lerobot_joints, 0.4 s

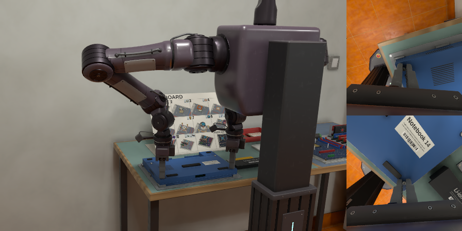R joints 73 13 -114 118 -73 -28 143, 232 -24 44, 1 0 -100, 79 -61 1, 7. L joints 75 78 -121 132 -54 -32 23, 233 276 43, 0 0 -100, 93 -36 0, 8. Torso joints 803. Base. Camera -911 690 570, 90 -36 -24, -36 -93 2
{"right_j1.pos": 72.5, "right_j2.pos": 12.9, "right_j3.pos": -113.9, "right_j4.pos": 118.1, "right_j5.pos": -73.3, "right_j6.pos": -28.4, "right_j7.pos": 142.5, "right_grip.pos": 6, "left_j1.pos": 74.9, "left_j2.pos": 78.4, "left_j3.pos": -121.4, "left_j4.pos": 132.5, "left_j5.pos": -54.3, "left_j6.pos": -31.6, "left_j7.pos": 23.2, "left_grip.pos": 7, "t1.pos": 802.5, "forward.pos": 0.0, "left.pos": 0.0, "turn_left.pos": 0.0}

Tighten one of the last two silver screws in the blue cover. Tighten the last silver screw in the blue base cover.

{"right_j1.pos": 72.1, "right_j2.pos": 13.0, "right_j3.pos": -113.5, "right_j4.pos": 117.7, "right_j5.pos": -73.8, "right_j6.pos": -28.4, "right_j7.pos": 145.2, "right_grip.pos": 20, "left_j1.pos": 74.5, "left_j2.pos": 78.8, "left_j3.pos": -121.1, "left_j4.pos": 132.6, "left_j5.pos": -53.9, "left_j6.pos": -31.8, "left_j7.pos": 20.1, "left_grip.pos": 21, "t1.pos": 802.6, "forward.pos": 0.0, "left.pos": -0.1, "turn_left.pos": 0.0}
